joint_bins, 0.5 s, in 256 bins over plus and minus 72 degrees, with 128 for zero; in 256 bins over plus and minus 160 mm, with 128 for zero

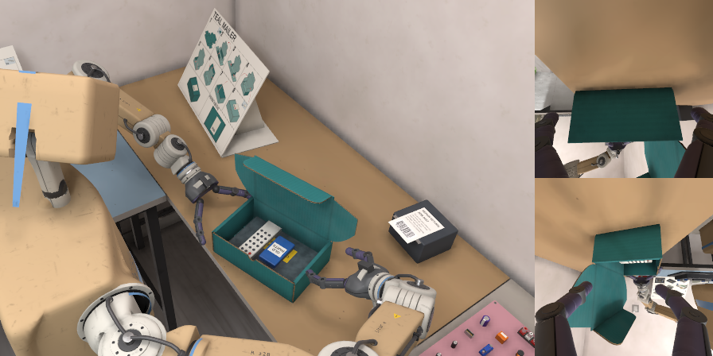R joints 100 48 -114 76 -23 57 -30, 482 -197 136, 0 88 -47, -100 0 0, 92, tips 0 -54 146, 0 54 147. L joints 84 52 -113 114 -9 2 -20, 406 97 37, 26 -81 -53, 95 31 -1, 126, tips 0 96 131, 0 -96 133. Torso joints 419. Base. Camera -34 -668 1019, 42 59 -68, 83 -56 3

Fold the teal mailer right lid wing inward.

128 128 128 128 128 128 128 186 128 128 128 128 128 128 126 117 131 123 127 122 133 255 128 120 133 128 142 135 128 128 128 128
